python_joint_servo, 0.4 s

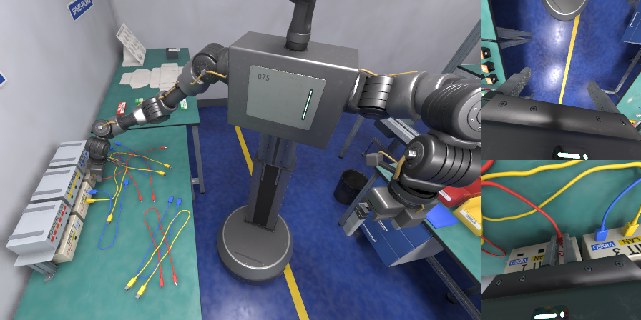R joints -5 46 30 55 -49 -44 72, 322 -771 35, 18 -27 -95, 84 55 1, 10. L joints 133 44 -118 133 -73 24 -157, 401 292 452, 0 0 -100, -48 88 0, 110. Torso joints 927. Camera 735 75 883, -67 -21 -71, -35 93 5
right.servo_j([-0.082, 0.797, 0.528, 0.966, -0.859, -0.775, 1.257])
right.gripper.move(0.010)
left.servo_j([2.323, 0.774, -2.054, 2.315, -1.270, 0.427, -2.734])
left.gripper.move(0.110)
torso.move(0.927)

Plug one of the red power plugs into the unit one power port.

right.servo_j([-0.003, 0.824, 0.477, 0.845, -0.809, -0.740, 1.182])
right.gripper.move(0.000)
left.servo_j([2.320, 0.763, -2.052, 2.309, -1.268, 0.428, -2.730])
